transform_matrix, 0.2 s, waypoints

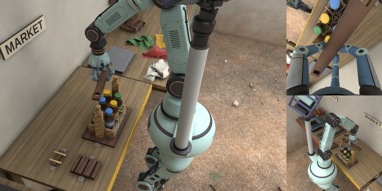R 372 -5 294, -3 -1 -100, 98 17 -3, 32, tips 0 -32 146, 14 14 143, -14 14 143. Base. Camera -21 805 1041, 15 -71 -69, -96 -28 8
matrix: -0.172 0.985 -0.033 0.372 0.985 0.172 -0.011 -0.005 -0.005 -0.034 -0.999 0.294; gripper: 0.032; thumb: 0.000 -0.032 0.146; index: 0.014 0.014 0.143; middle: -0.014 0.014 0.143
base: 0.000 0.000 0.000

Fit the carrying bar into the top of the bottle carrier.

matrix: -0.047 0.998 -0.044 0.349 0.999 0.047 -0.005 0.017 -0.003 -0.044 -0.999 0.285; gripper: 0.018; thumb: 0.000 -0.013 0.140; index: 0.009 0.005 0.139; middle: -0.008 0.004 0.138
